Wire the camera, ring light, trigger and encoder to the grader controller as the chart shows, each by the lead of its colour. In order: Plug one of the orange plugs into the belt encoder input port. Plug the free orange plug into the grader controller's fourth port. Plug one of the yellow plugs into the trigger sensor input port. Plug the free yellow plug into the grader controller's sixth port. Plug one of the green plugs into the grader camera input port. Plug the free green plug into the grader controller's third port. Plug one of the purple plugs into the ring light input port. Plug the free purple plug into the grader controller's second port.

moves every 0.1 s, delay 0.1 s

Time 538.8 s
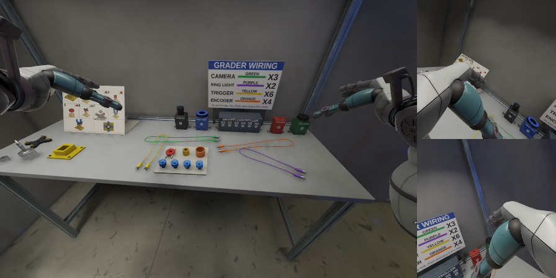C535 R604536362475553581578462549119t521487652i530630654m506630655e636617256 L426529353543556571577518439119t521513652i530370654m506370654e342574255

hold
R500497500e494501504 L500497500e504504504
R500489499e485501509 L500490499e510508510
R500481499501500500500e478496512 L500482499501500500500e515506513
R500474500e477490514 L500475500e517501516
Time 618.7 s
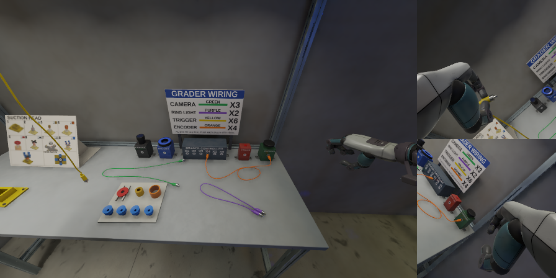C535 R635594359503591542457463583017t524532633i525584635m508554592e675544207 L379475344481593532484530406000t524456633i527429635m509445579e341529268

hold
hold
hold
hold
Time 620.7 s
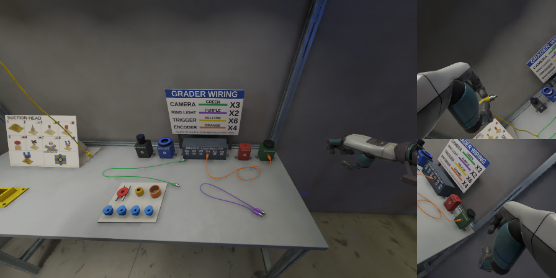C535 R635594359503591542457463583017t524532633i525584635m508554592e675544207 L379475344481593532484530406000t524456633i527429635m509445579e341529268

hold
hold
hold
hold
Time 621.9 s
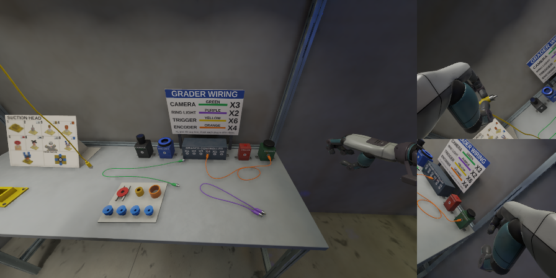C535 R635594359503591542457463583017t524532633i525584635m508554592e675544207 L379475344481593532484530406000t524456633i527429635m509445579e341529268

hold
hold
hold
hold
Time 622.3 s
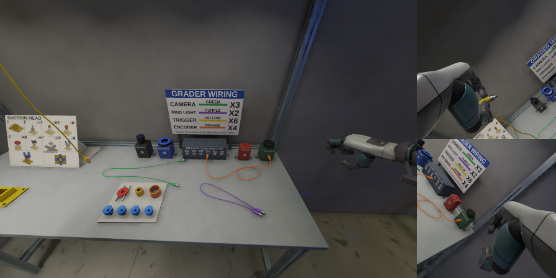C535 R635594359503591542457463583017t524532633i525584635m508554592e675544207 L379475344481593532484530406000t524456633i527429635m509445579e341529268

hold
hold
hold
hold
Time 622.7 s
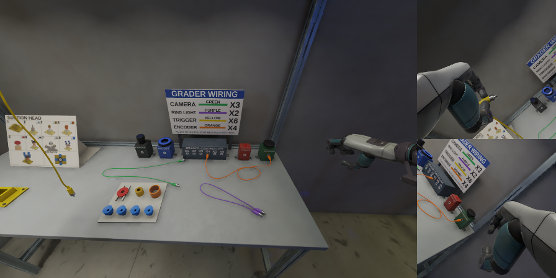C535 R635594359503591542457463583017t524532633i525584635m508554592e675544207 L379475344481593532484530406000t524456633i527429635m509445579e341529268

hold
hold
hold
hold
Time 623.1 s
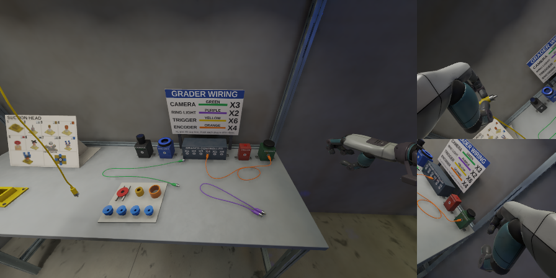C535 R635594359503591542457463583017t524532633i525584635m508554592e675544207 L379475344481593532484530406000t524456633i527429635m509445579e341529268

hold
hold
hold
hold
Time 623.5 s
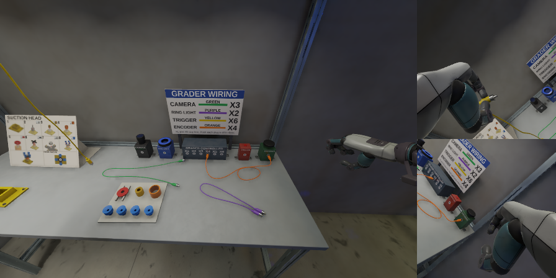C535 R635594359503591542457463583017t524532633i525584635m508554592e675544207 L379475344481593532484530406000t524456633i527429635m509445579e341529268

hold
hold
hold
hold
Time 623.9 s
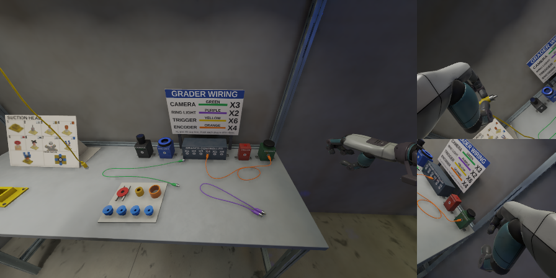C535 R635594359503591542457463583017t524532633i525584635m508554592e675544207 L379475344481593532484530406000t524456633i527429635m509445579e341529268

hold
hold
hold
hold
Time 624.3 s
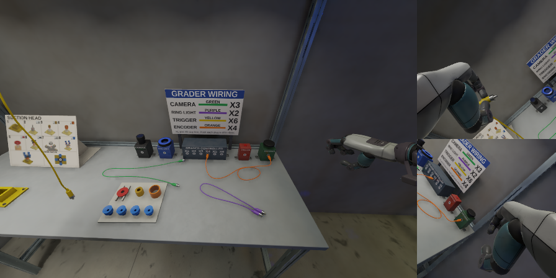C535 R635594359503591542457463583017t524532633i525584635m508554592e675544207 L379475344481593532484530406000t524456633i527429635m509445579e341529268

hold
hold
hold
hold
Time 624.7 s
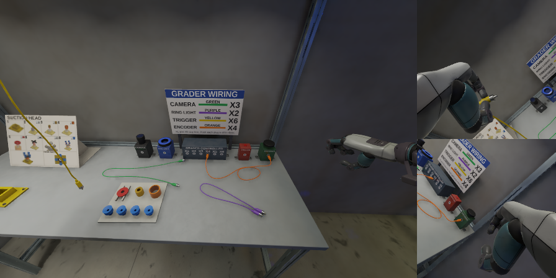C535 R635594359503591542457463583017t524532633i525584635m508554592e675544207 L379475344481593532484530406000t524456633i527429635m509445579e341529268

hold
hold
hold
hold
